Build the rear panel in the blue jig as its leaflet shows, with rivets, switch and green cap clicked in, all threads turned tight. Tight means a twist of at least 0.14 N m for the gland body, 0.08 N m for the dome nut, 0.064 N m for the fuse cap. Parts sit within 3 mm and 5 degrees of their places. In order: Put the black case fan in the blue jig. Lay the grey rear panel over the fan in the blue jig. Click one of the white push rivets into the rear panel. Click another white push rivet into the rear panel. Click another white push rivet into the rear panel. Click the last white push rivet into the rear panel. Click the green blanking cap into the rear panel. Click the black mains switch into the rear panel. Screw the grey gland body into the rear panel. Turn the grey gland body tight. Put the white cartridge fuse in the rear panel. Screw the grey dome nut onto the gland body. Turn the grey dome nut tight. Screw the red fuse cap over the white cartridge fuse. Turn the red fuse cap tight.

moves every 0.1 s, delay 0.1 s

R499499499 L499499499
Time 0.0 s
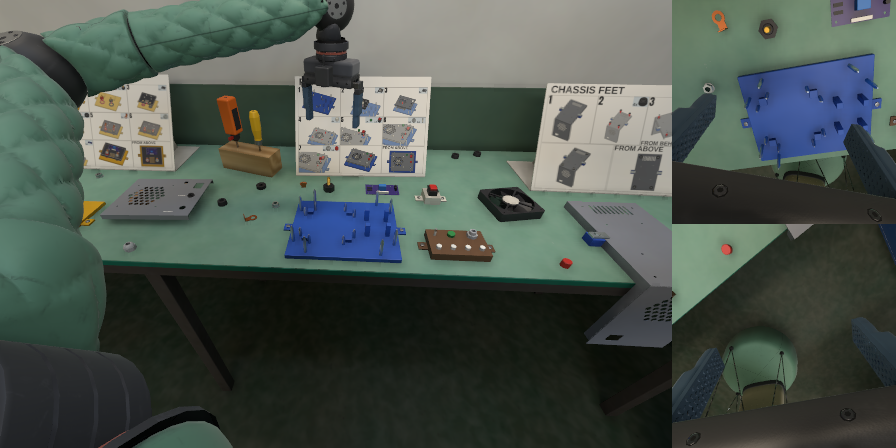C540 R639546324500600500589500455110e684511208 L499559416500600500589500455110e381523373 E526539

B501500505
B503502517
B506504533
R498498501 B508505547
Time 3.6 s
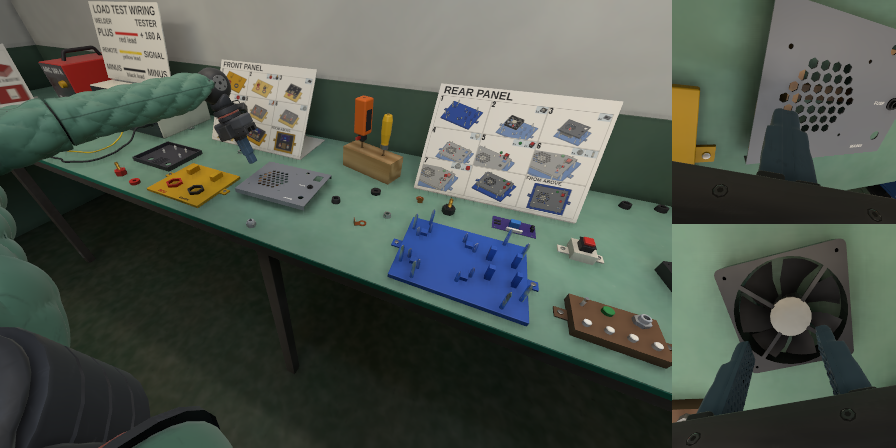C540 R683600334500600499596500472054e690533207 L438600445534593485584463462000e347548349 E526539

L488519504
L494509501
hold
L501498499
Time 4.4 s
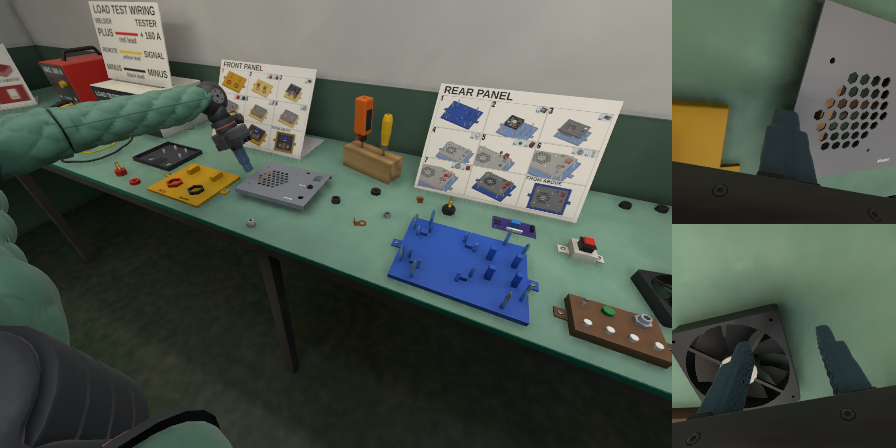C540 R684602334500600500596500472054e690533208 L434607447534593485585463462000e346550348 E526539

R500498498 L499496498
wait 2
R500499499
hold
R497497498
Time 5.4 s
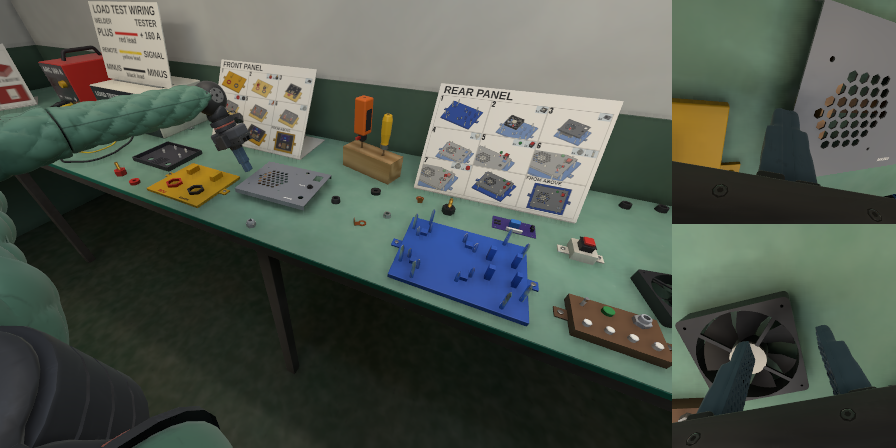C540 R679599332500600500596500472054e690533206 L434607447534593485585463462000e346550348 E526539

R473506490e500500503
R486508494e500499505
R494505496
R498502498500500501500
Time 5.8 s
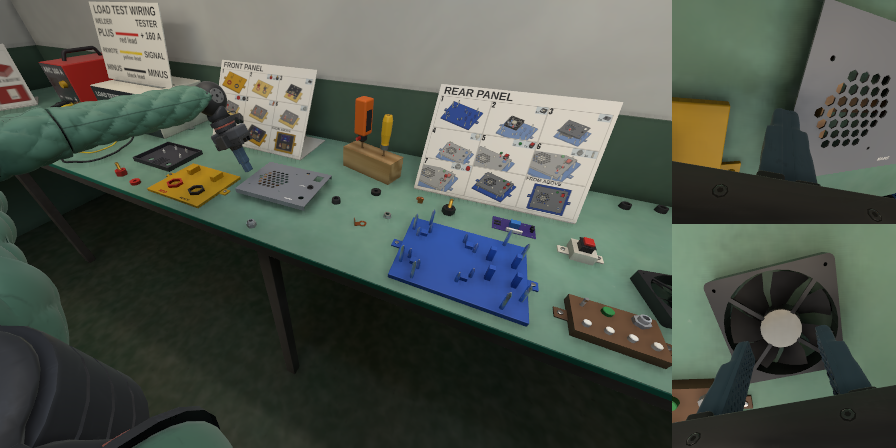C540 R667601329501600500596499473054e690534204 L434607447534593485585463462000e346550348 E526539

R500499499
hold
hold
R500508499
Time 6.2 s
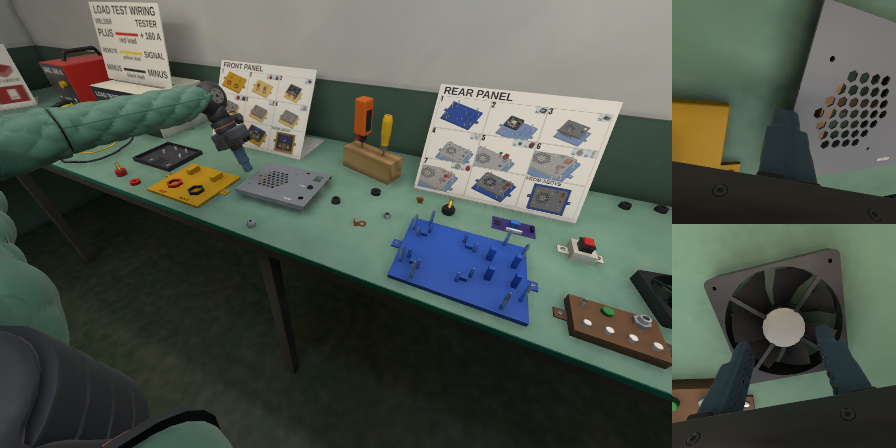C540 R667602329500600500596500473054e690534204 L434607447534593485585463462000e346550348 E526539

R500517499
R501520499
R501517498
R500509498
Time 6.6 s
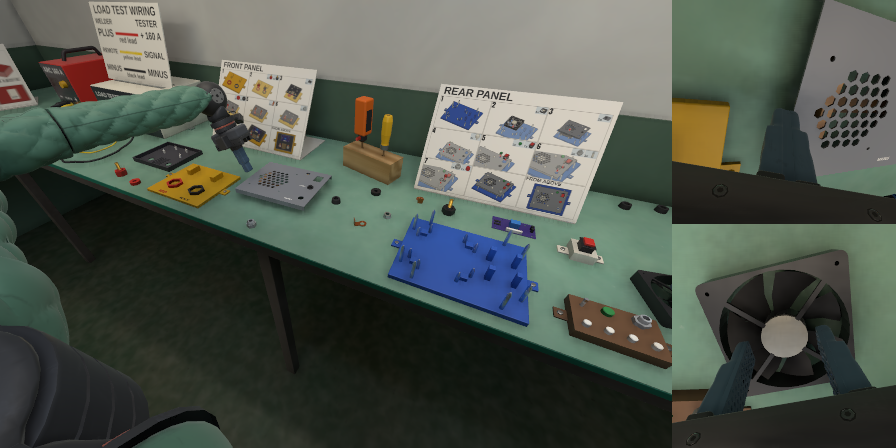C540 R667608329500600500596500473054e690536205 L434607447534593485585463462000e346550348 E526539

hold
R500499499
R500499499500500500481
hold
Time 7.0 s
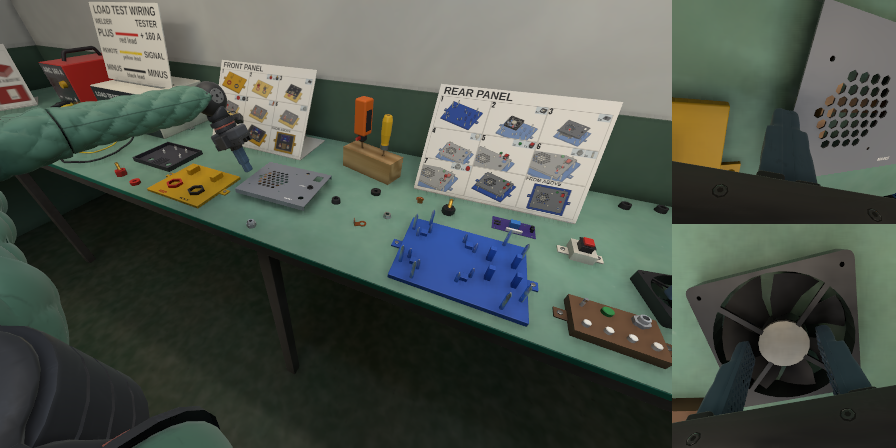C540 R667611329500600500596500473054e691537205 L434607447534593485585463462000e346550348 E526539

hold
hold
hold
R501499499500500500493
R501499499500500500504
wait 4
R500496499
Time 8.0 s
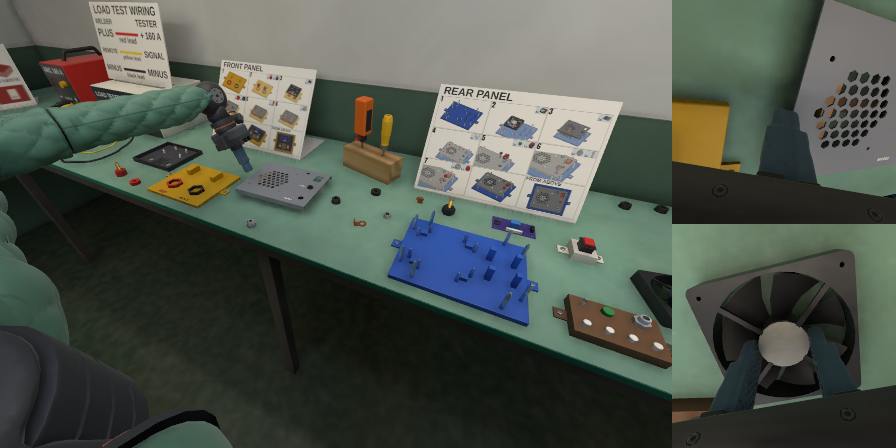C540 R667611329500600500596500473041e691537205 L434607447534593485585463462000e346550348 E526539

R500490499
R498480499
R494472501e498488508
R486465503500501500500
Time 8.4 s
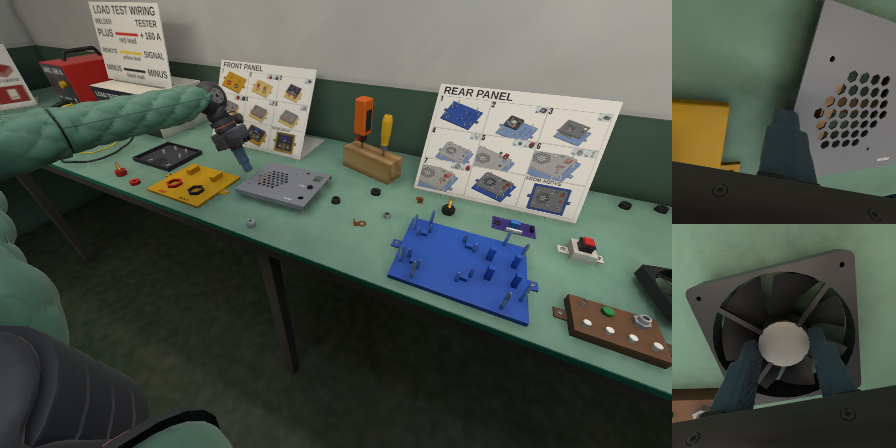C540 R666605329500600500596500473041e690536205 L434607447534593485585463462000e346550348 E526539

R477462506
R466468509500502500500
R458479512500502500500e496485529
R452489514500503500500e495487535
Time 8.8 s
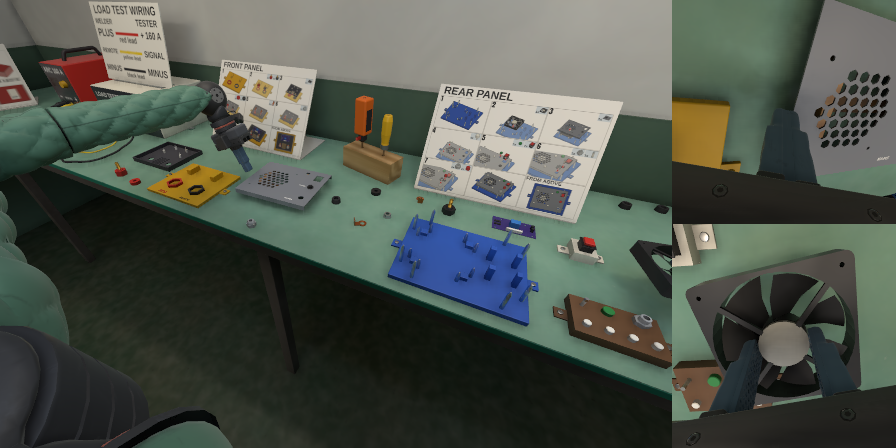C540 R652591333500600500596500471041e689528212 L434607447534593485585463462000e346550348 E526539

R450496515500503500500e494488538
R448499515500502501500e492488541
R449499514500502501500
R449499514500503500500
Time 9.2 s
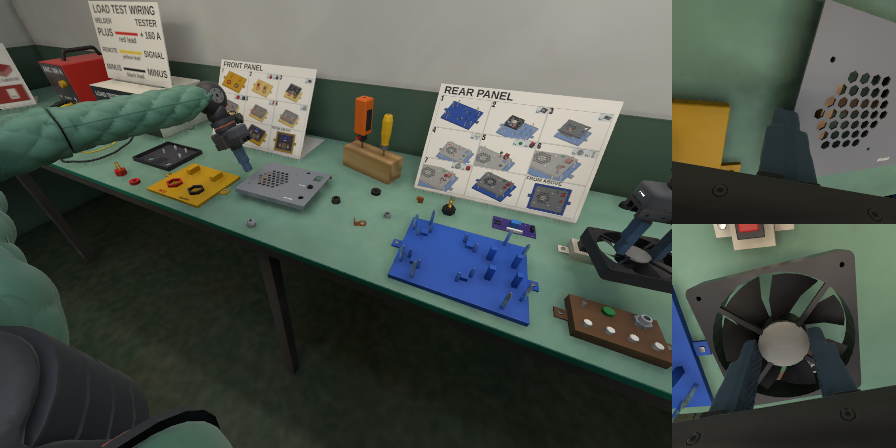C540 R629590340500600500594500467041e686522227 L434607447534593485585463462000e346550348 E526539

R449499514501503500500e487491545
R449498515501503501500e485490545
R448497515e483490547
R449498515500502500500e481492548
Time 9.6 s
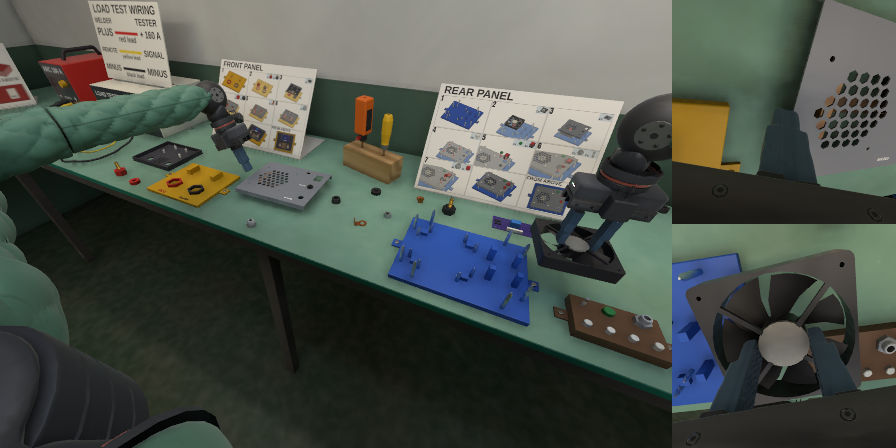C540 R607590347500600500593500463041e680517245 L434607446534593485585463462000e346550348 E526539

R449499514500503500500e479493548
R449499514500503500500e477492547
R449498514500503501500e475492546
R448498515501502501500e472495547
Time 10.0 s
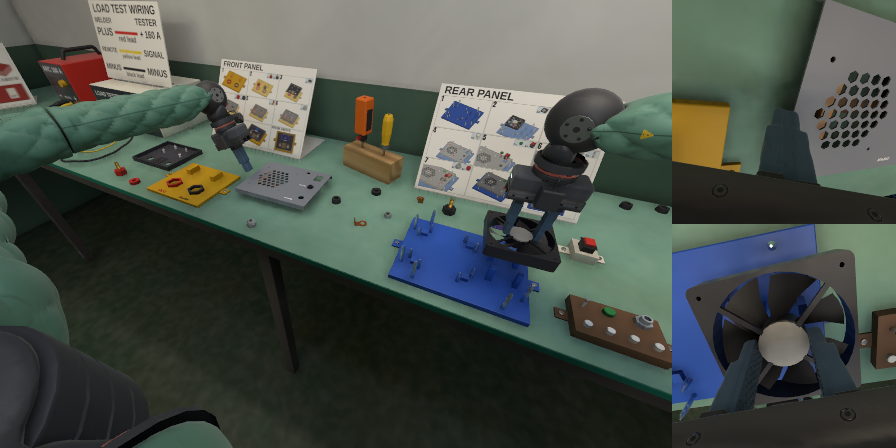C540 R588590353500600500591499459041e674514259 L434607446534593485585463462000e346550348 E526539

R450499514501502500500e471497546
R454505513500502500500e472499543
R460512511500502501500
R474518506
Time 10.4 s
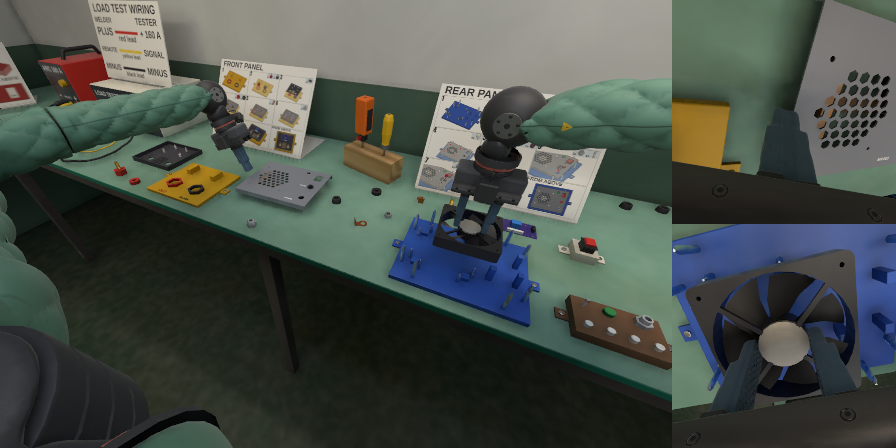C540 R567592360500600500590500456041e662511277 L434607446534593485585463462000e347550347 E526539

R487518502
R496510500
hold
hold
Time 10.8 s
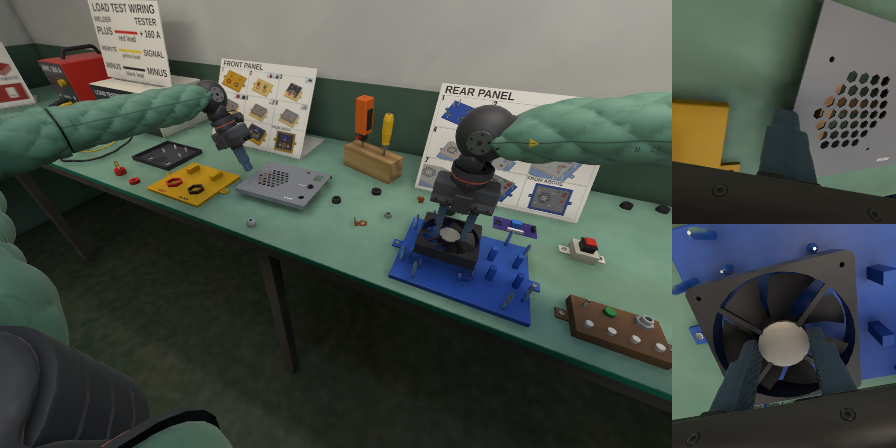C540 R561599361499600500590500456041e658514284 L434607446534593485585463462000e347550347 E526539

hold
R500503499
R500509498
R501510498
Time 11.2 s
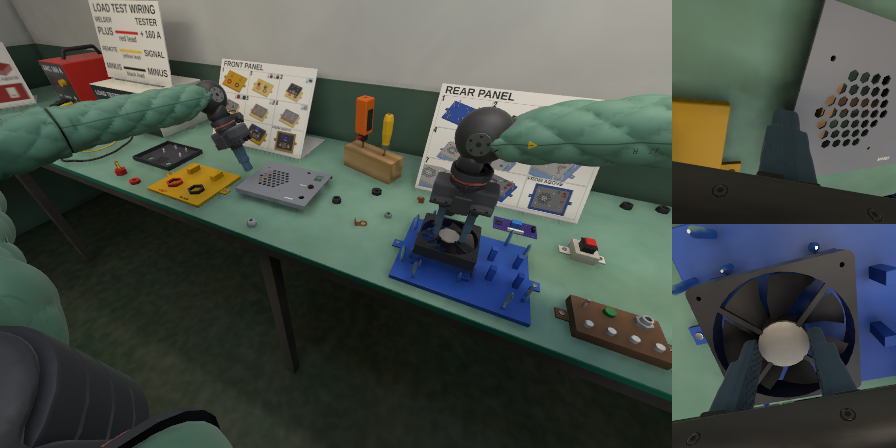C540 R561600361500600500590500456041e658515285 L434607446534593485585463462000e347550347 E526539

R501507498
R500506499
R500506499
R500504499
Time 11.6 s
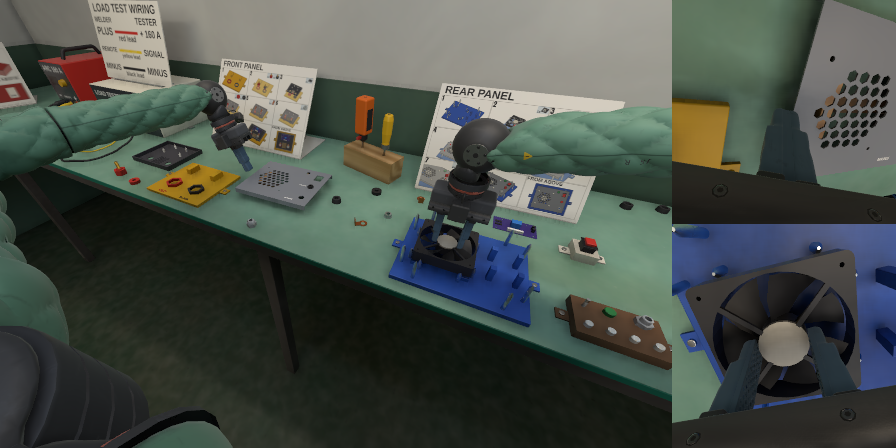C540 R561604361500600500590500456041e658517286 L434607446534593485585463462000e347550347 E526539

Re496500505
hold
hold
R500499498500501500512
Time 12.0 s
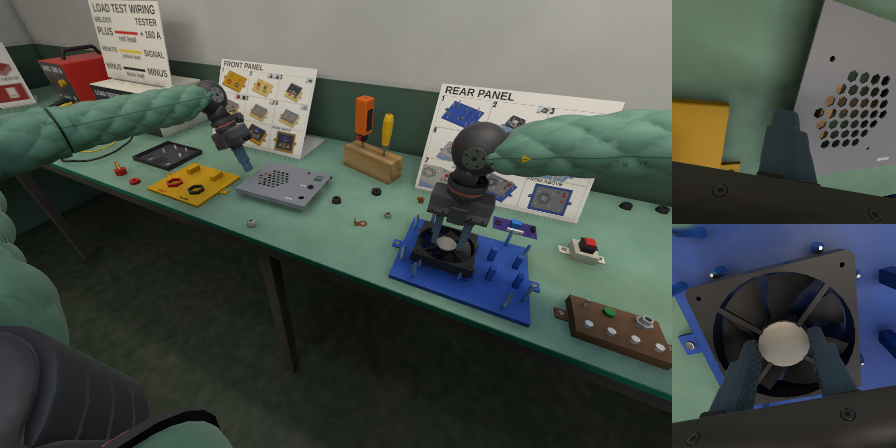C540 R561605361500600500590500456041e658517286 L434607446534593485585463462000e347550347 E526539

hold
hold
hold
R501498499
R501493499
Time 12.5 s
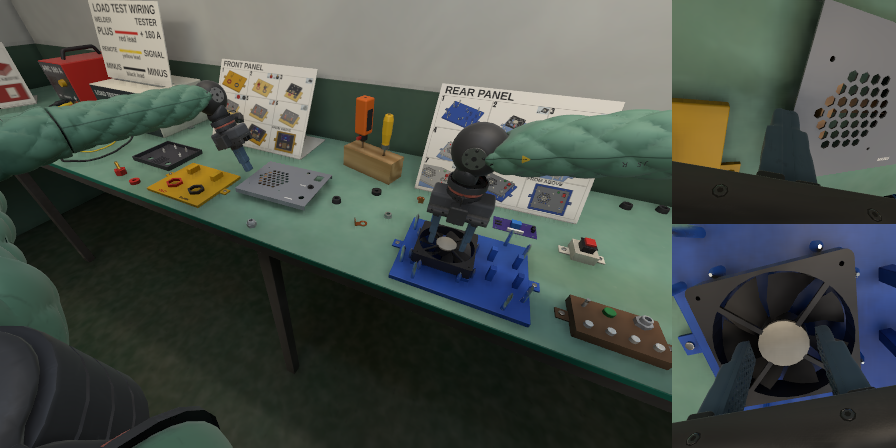C540 R561605361500600500589500455053e658517286 L434607446534593485585463462000e347550347 E526539

R500486500
R495479503
R489475509501499501460
R478474518502499503460
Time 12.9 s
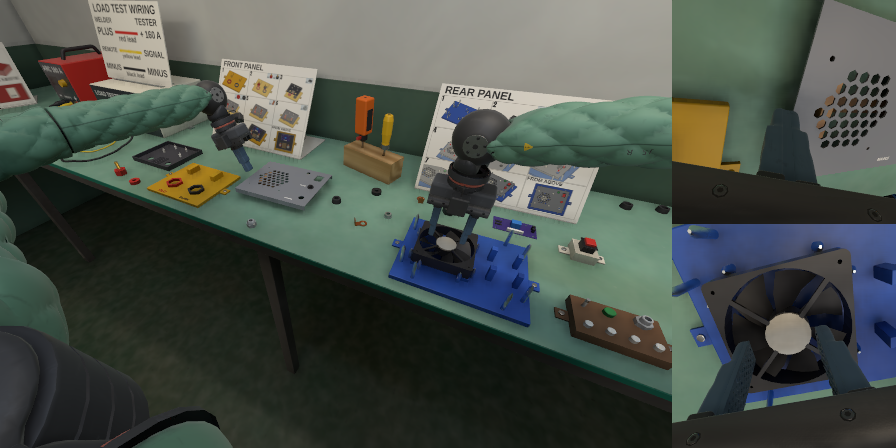C540 R559599362499600500589501455053e657515286 L434607446534593485585463462000e346550347 E526539

R469479526503499505460e478500524
R461487532503499506464e472506532
R459494535503500507500e470510534
R458498536503500507500
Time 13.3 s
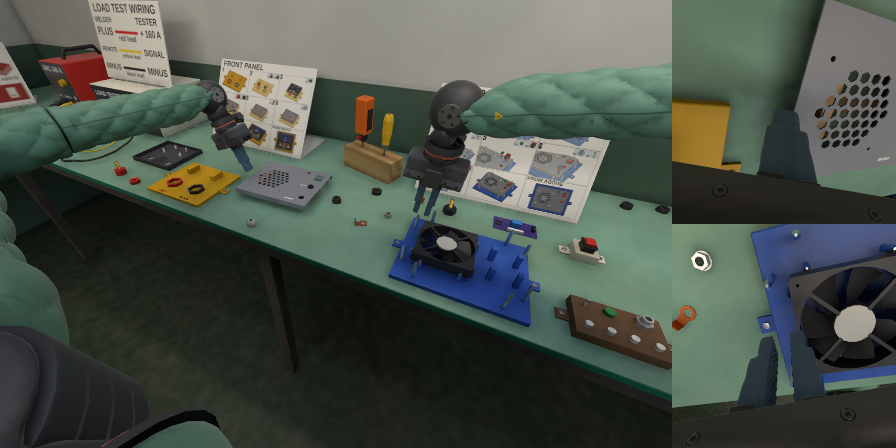C540 R545592375492600503590509457012e649513294 L434607446534593485585463462000e347550347 E526539

R459499535504499507500
R457499535504499507500
R457498536504499507500e465517532
R456498537504499507500e463517531
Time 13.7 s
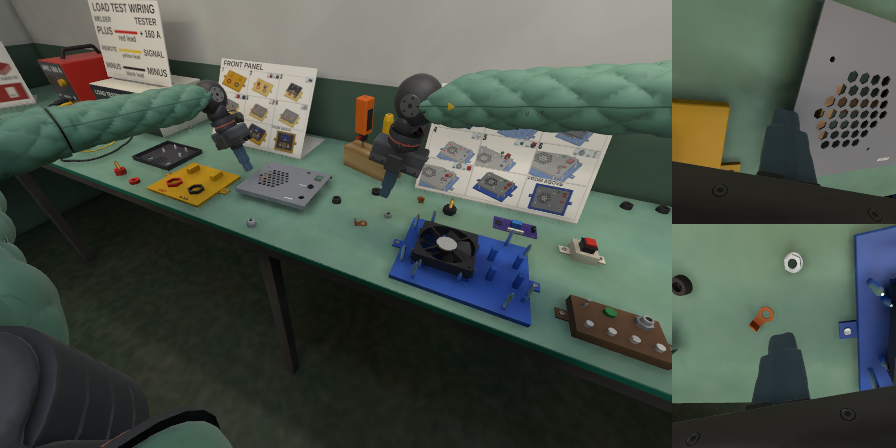C540 R527592390482598507589519458000e637519307 L434607446534593485585463462000e347550347 E526539

R457498536504499507500e463518529
R457499536504500507500
R459500535504500506500
R463506531504499506500
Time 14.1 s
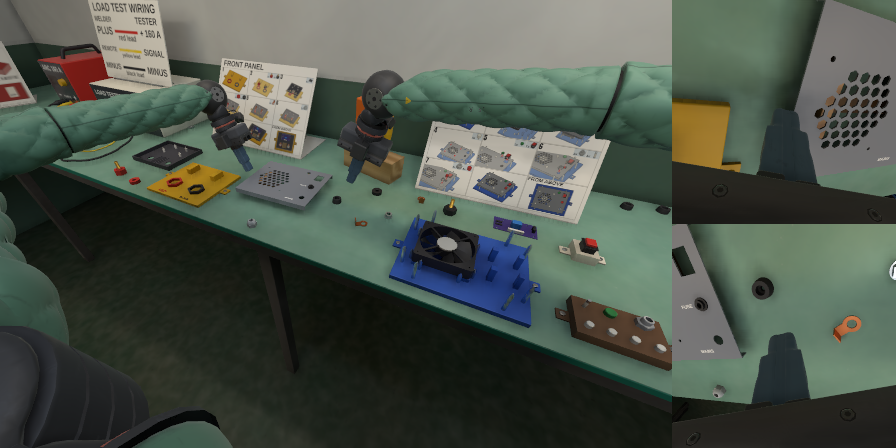C540 R508592407472595512587530460000e623524318 L435607446534593485585463462000e347550347 E526539

R468514527503499505500
R477523520503500504500
R485527513
R492526506501500501500
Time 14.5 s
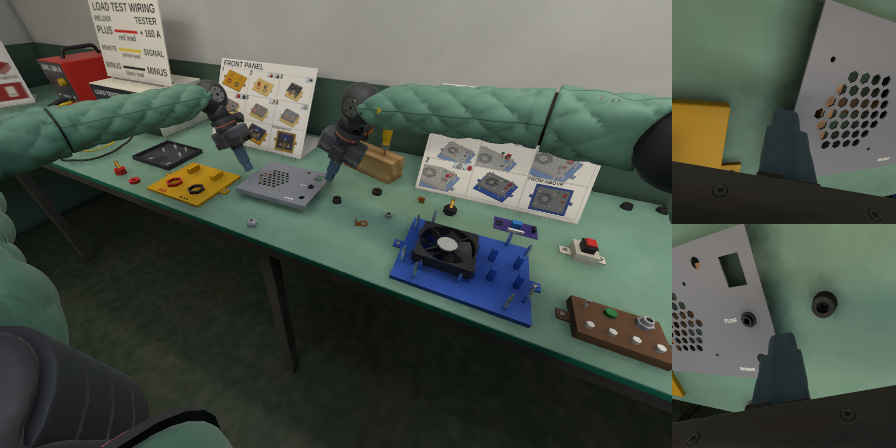C540 R496599417466593515585537462000e611533326 L435607446534593485585463462000e347550347 E526539

R496521503e487516507
R499513500e492511504
hold
hold
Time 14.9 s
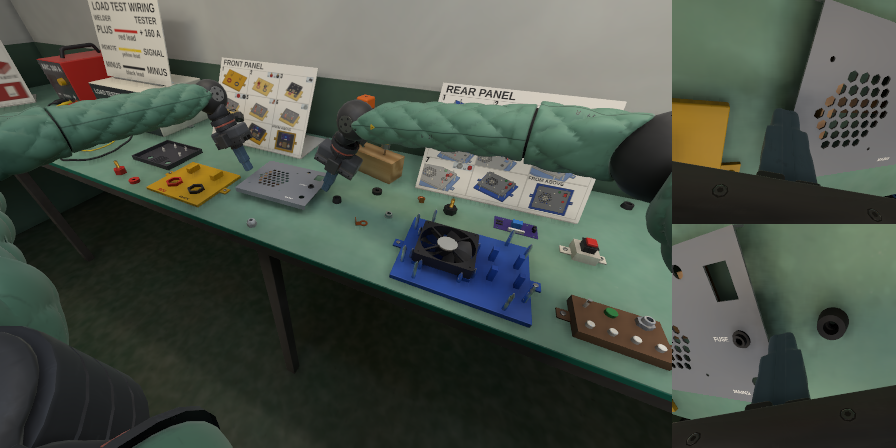C540 R494607419466593515585537462000e608538328 L435607445534593485585463462000e347550347 E526539

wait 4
R500498498
hold
hold
hold
R499503501 L500504500
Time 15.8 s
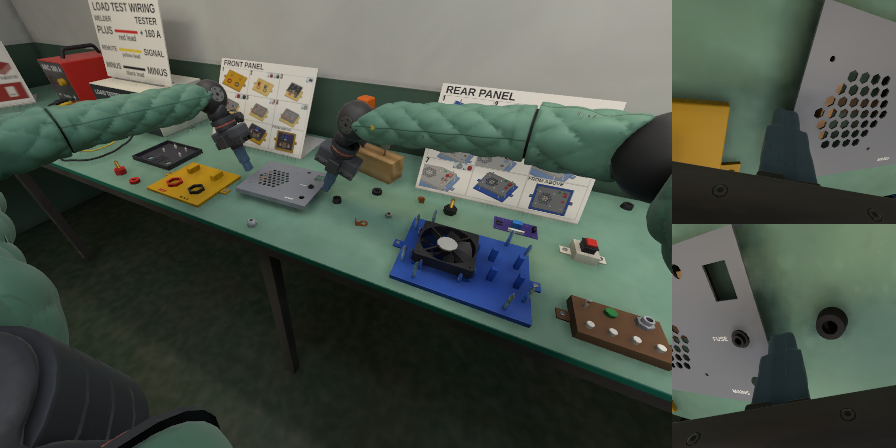C540 R494607419466593515585537462000e608538328 L435607446534593485585463462000e347550347 E526539

R497509502 L499510500
R496512502 L500513499
R496511501 L503511498
R495507501 L506507497
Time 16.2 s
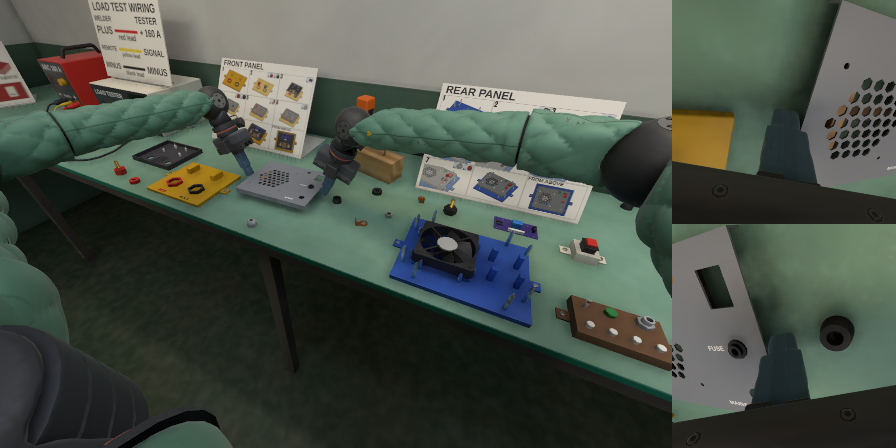C540 R493612420466593515585537462000e606540329 L435612446534593485585463462000e347550347 E526539

R494502501 L507502496
R493500502 L508499495
R494499501 L507498495
R496498500
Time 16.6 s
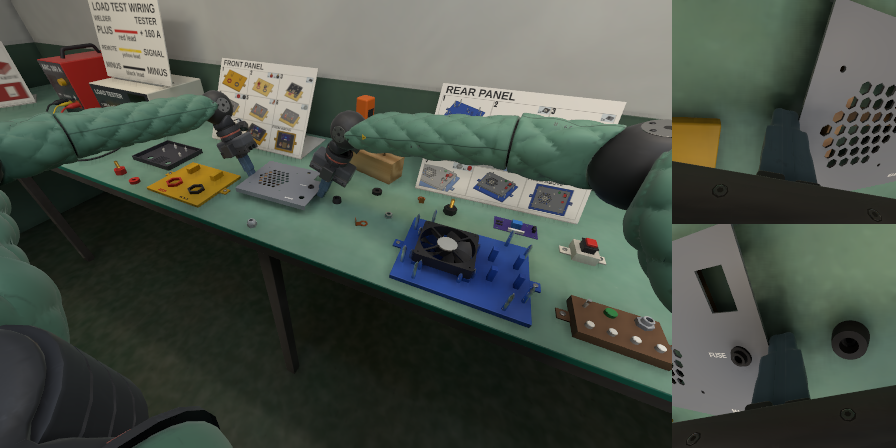C540 R490614421466593515585537462000e604542330 L437613445534593485585463462000e348551348 E526539

L504499497
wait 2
R497496500 L504497497
R497493500 L504494497
R498488500 L504488497
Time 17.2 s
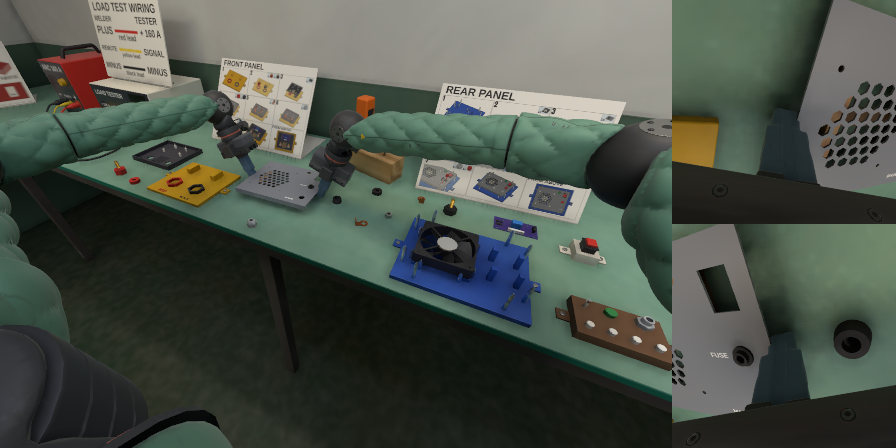C540 R490613421466593515585537462000e603542330 L437613445534593485585463462000e348551347 E526539

R498484499 L504483497
R501478496 L507477495
R506472493 L512472491e506494506
R515468488 L521468486e506491506
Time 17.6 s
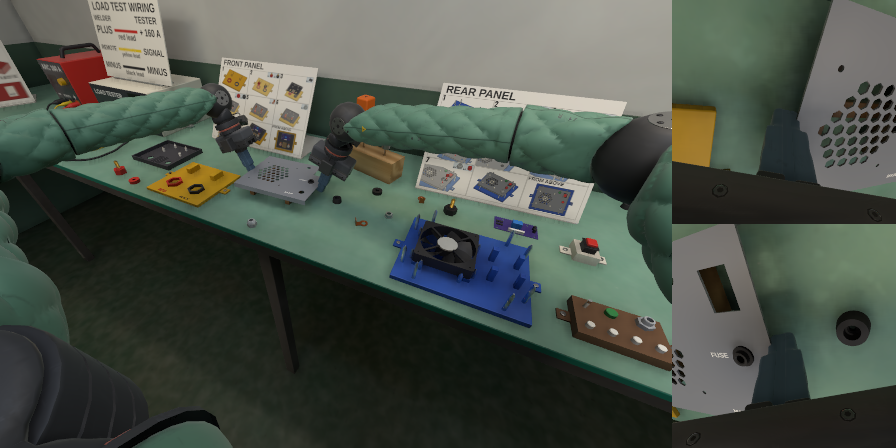C540 R491608421467593515585537462000e604539329 L438608444534593485585463462000e348550347 E526539

R523467482 L529467480
R530476476501501501500 L537476475
R535485472e534495483 L541485471
R537493471e535497481 L544493469499501499500
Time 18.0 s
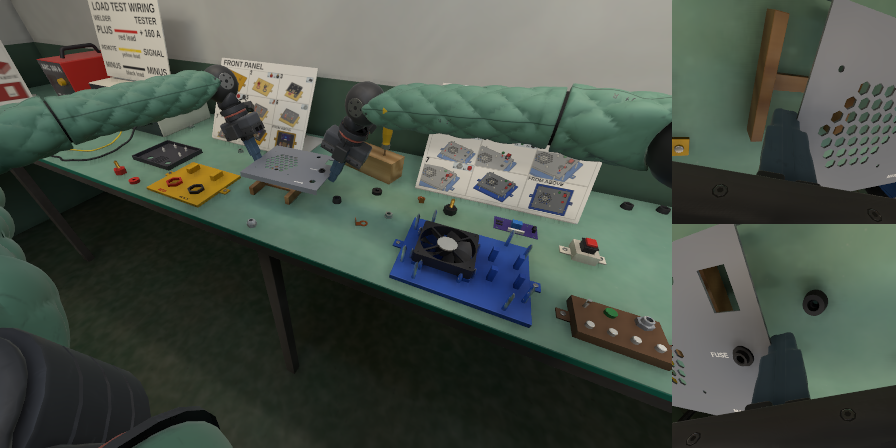C540 R501596414467593516585537462000e616532323 L448596437533593486585464462000e348547348 E526539

R538496470e535501480 L544496469
R538498470500501501500e535501478 L545497469
R539498469 L545497468
R539497469 L545497468
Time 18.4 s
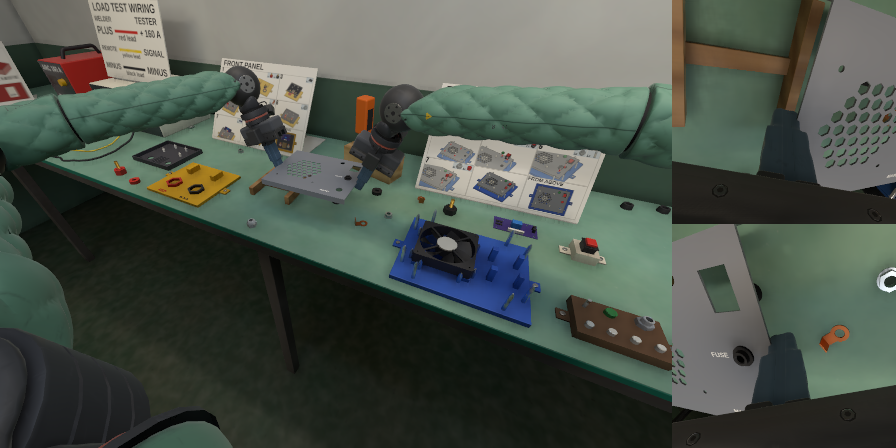C540 R517595401466593516584537461000e634529312 L465595425533593485585463462000e350546351 E526539

R538498469 L545497468499501499500
R538498470 L545498468e519495518
R539498469500501500500e531503470 L545498468500501499500e520494520
R539497469e531502468 L546497468e523495521
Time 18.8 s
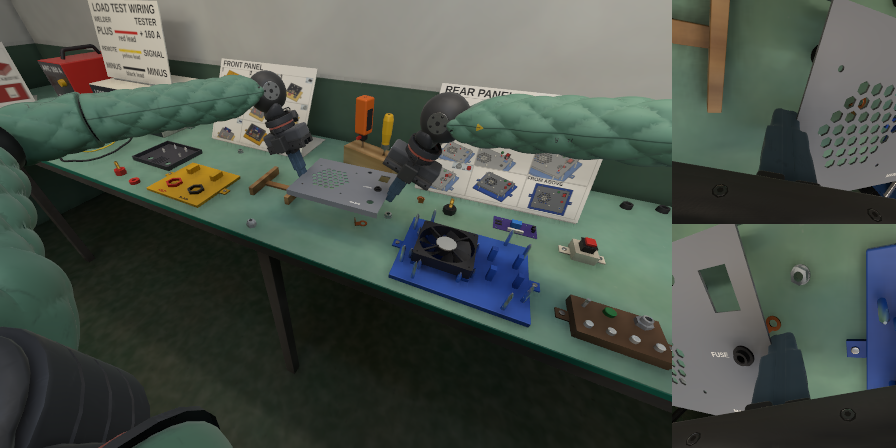C540 R535595388466593516584538461000e650529298 L483595412533593484584463461000e355545356 E526539

R539497469e530504467 L545497467e527496522
R539499469e529507466 L545498468e527496521
R539498469e528507464 L545498468499501499500e530496523
R539498469e527507463 L545498468e532495522
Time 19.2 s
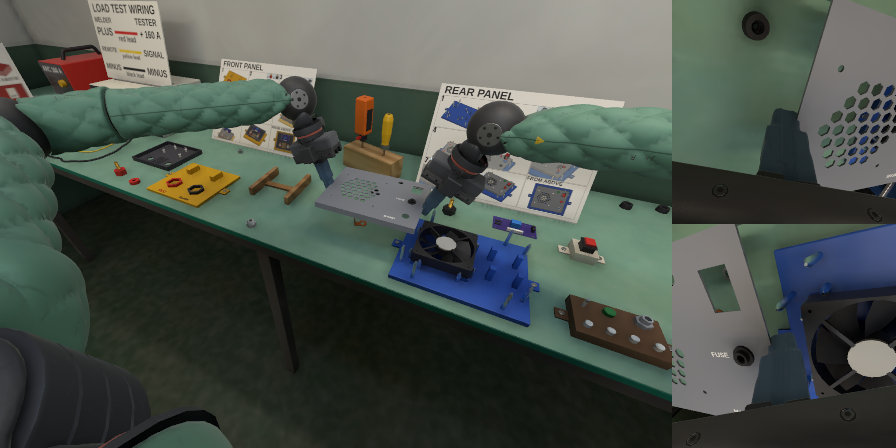C540 R552595375467593517584537460000e664529282 L500595400533593485584463460000e364542363 E526539

R539498469500501501500e525507461 L545498467
R538498470e524509460 L544497468
R539498470e522509459 L545497468
R540498469e520509458 L546498468500501499500
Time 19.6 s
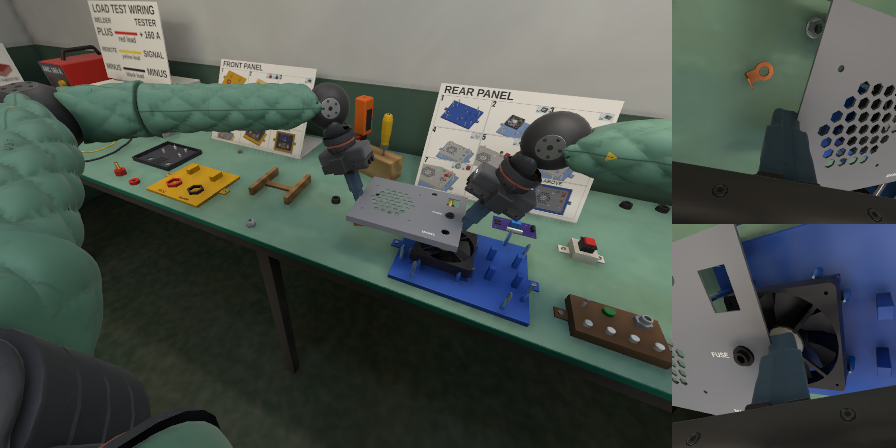C540 R569595363466593517583538459000e676531263 L518595387533593484584463460000e375540372 E526539

R539499469e519509456 L545499468
R537501470500501500500 L543501469
R533505473 L539504471
R523510481 L529509478
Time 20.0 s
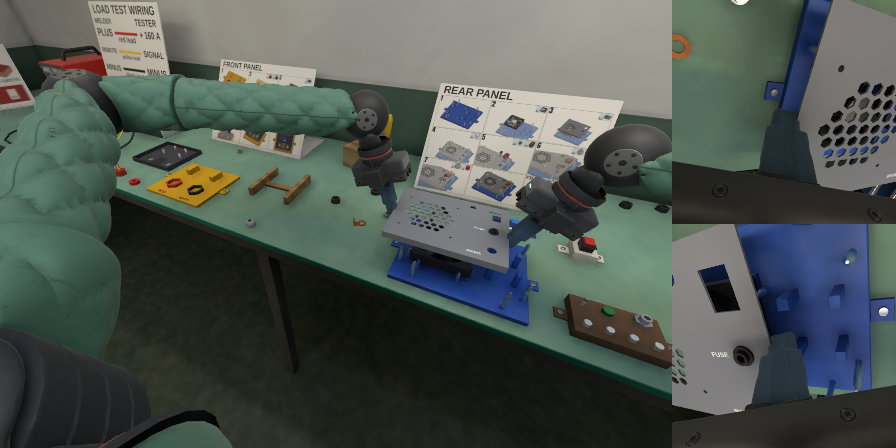C540 R589596348467593517583537459000e685535238 L537596374533593484583463459000e394537382 E526539

R513514488 L519514486
R503510495 L509510493
hold
R496498500
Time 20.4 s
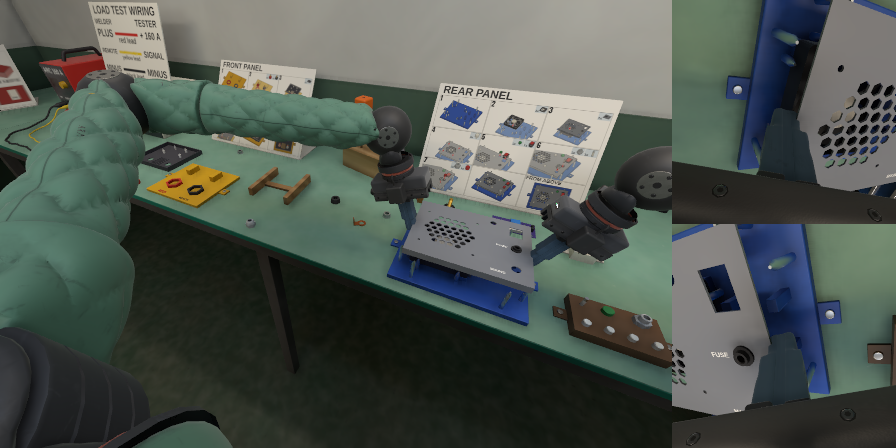C540 R594601344467593517583537459000e687538233 L543600369533593484583463459000e399538384 E526539

L502498497
hold
hold
R497502501 L502502498
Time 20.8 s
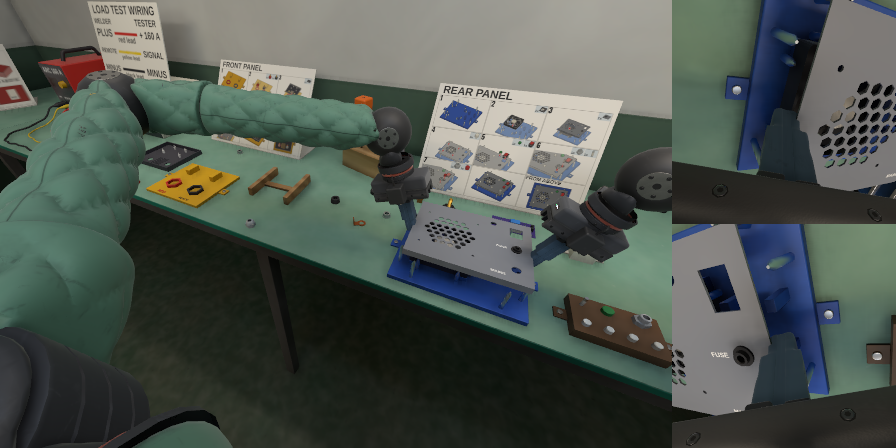C540 R595601344467593517583537459000e687538233 L543600369533593484583463459000e399538384 E526539

R496505501 L502506499
R496507500e498502508 L502508498500501499500
R496508500 L502507498
R496507500 L502507497
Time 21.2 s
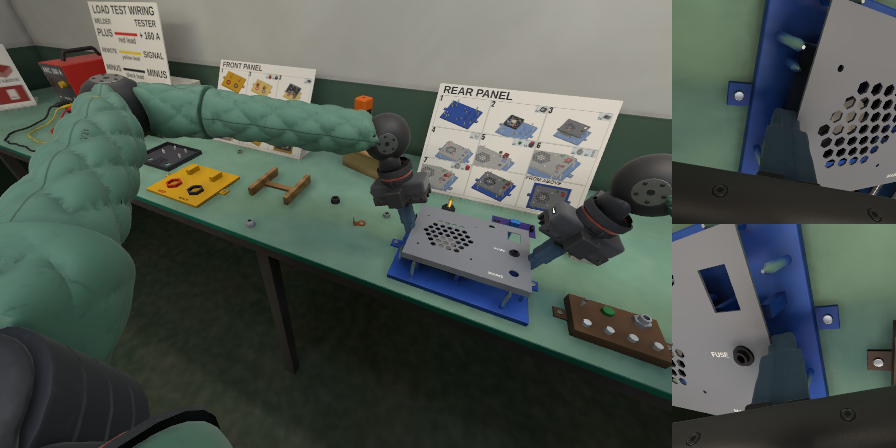C540 R595604344467593516583537458000e687538234 L543604369533593484583463458000e399540384 E526539

R496507500 L502507498
R497507500 L502507498e506502502
R497507500 L502506497e505501502
Le507505503
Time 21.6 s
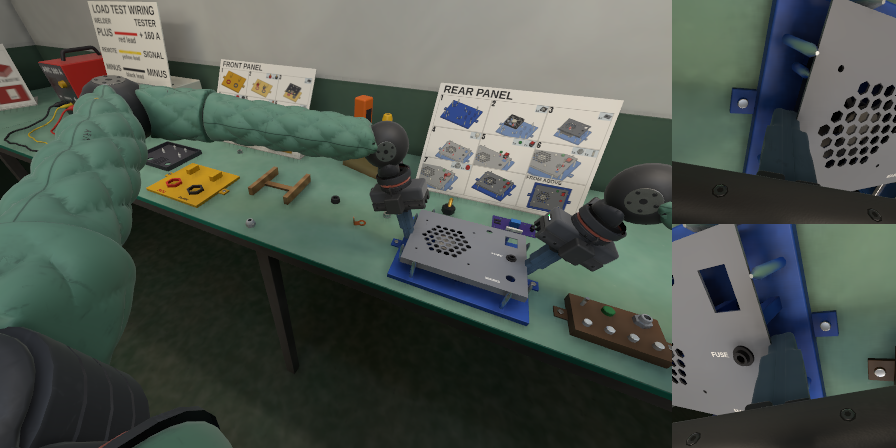C540 R595607344467593517583537458000e687539234 L543607370534593484583463459000e399540384 E526539

hold
L502499498
hold
hold
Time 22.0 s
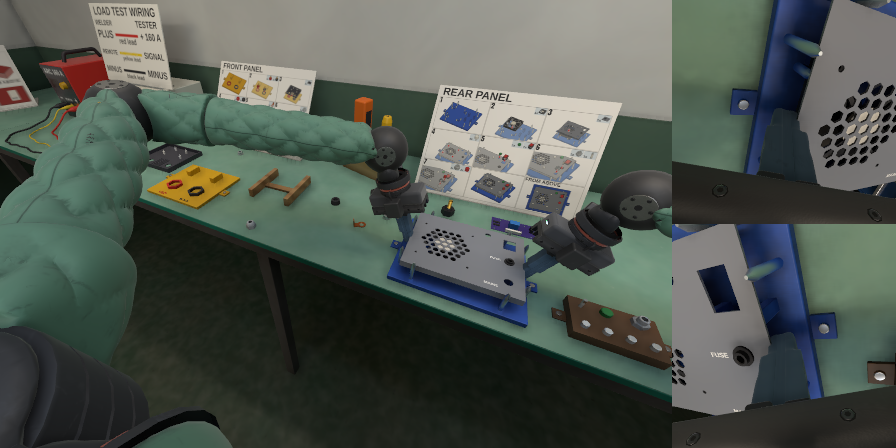C540 R595609344467593517583537458000e687541234 L543609370534593484583463459000e399542385 E526539

E494500
E474502
E445504
E421506
E418506
